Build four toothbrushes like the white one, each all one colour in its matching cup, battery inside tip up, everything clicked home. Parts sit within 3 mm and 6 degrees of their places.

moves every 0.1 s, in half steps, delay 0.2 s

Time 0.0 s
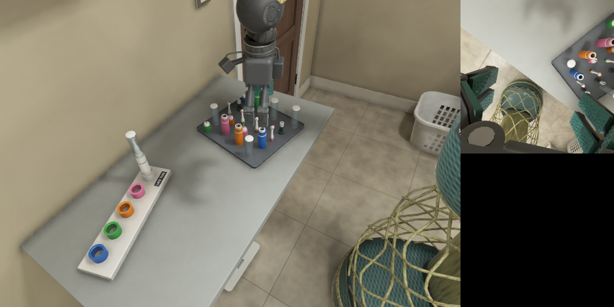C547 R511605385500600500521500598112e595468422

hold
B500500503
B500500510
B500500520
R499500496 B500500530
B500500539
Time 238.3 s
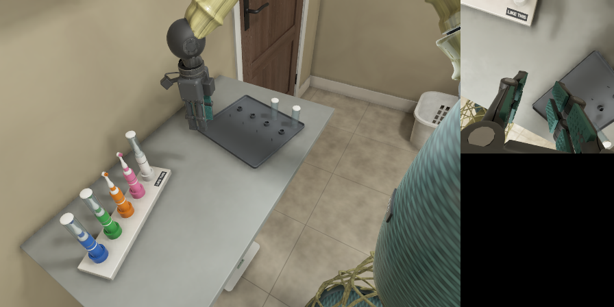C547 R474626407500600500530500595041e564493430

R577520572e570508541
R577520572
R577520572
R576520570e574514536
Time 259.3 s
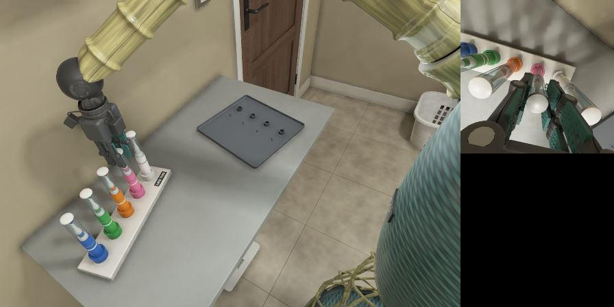C547 R418630378499600500530500595024e520513404

hold
R500514500
R500502500
R500494500
R502490499
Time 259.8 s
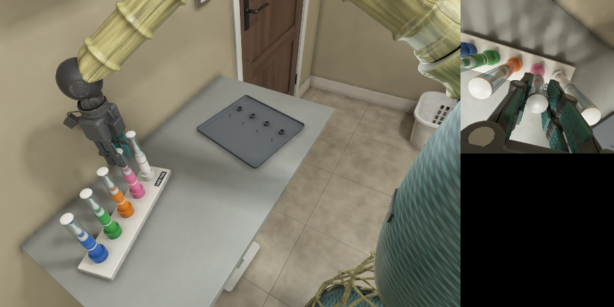C547 R418630378500600500530500595024e520513404

R502488499
hold
hold
hold
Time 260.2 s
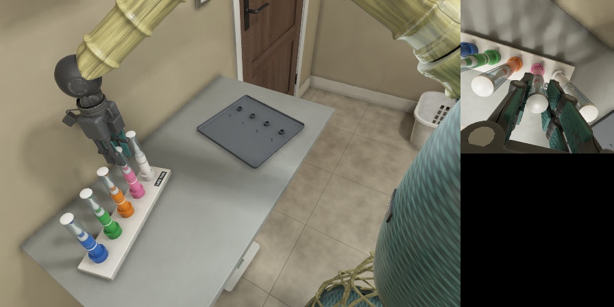C547 R418629378500600500530500595024e521512403

R501506497
R501510497
hold
R500502500499500498517
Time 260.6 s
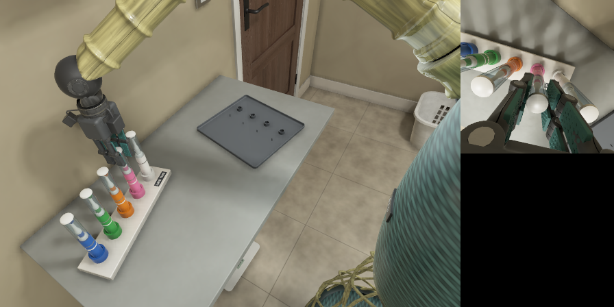C547 R418630378500600500530500595024e521512403

hold
hold
hold
hold
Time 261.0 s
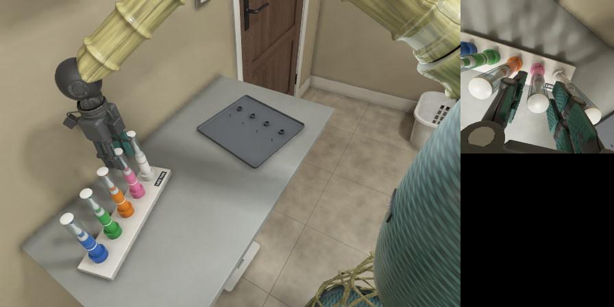C547 R418630378500600500530500595041e520513403

hold
R500486500
R500470500e509488504
R502446499e517478504
R503430498500500500540e523470500
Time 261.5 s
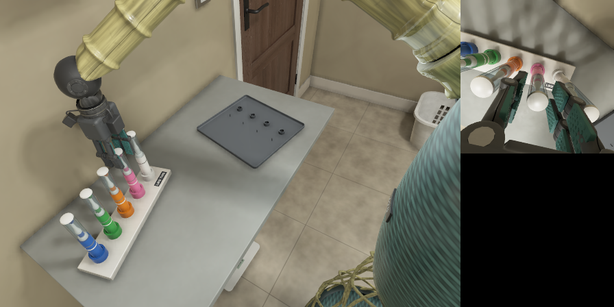C547 R418628378500600500530500595041e520512403

R513426494500500500540e529462498
R529432489500500500540e536456501
R549446484500500500540e544450503
R563460480500500500528e548450506
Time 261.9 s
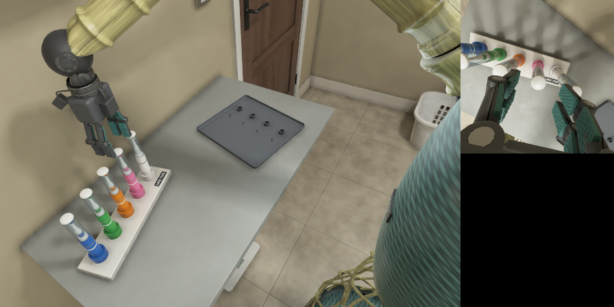C547 R420614377500600500530500595075e525506404

R554476481
R537486487
R516496495
hold
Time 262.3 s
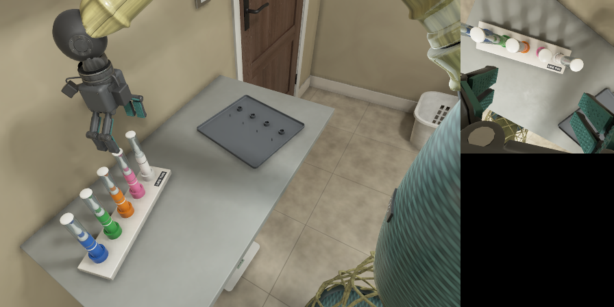C547 R431606373499600500530500595112e535496404

hold
hold
hold
hold
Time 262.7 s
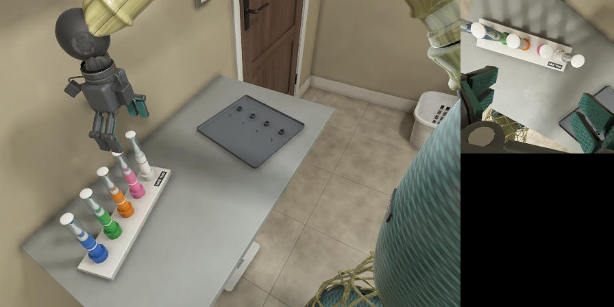C547 R432606373500600500530500595112e536494404

hold
hold
hold
hold
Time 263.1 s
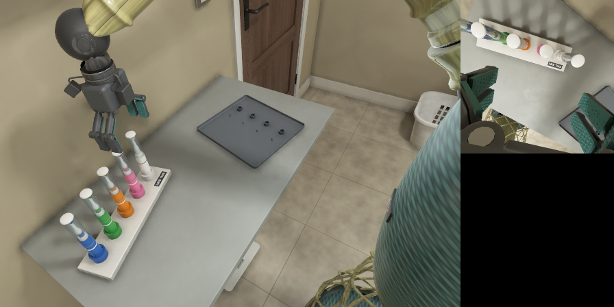C547 R432606373500600500530500595112e536494404

hold
hold
hold
hold
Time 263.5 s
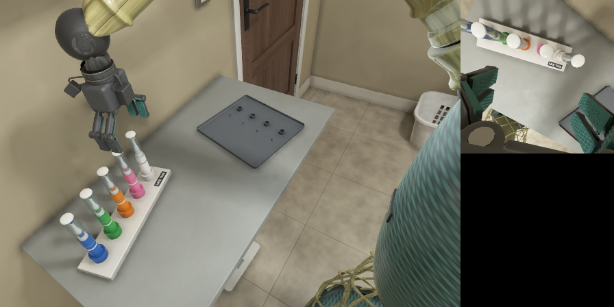C547 R432606373500600500530500595112e536494404

done
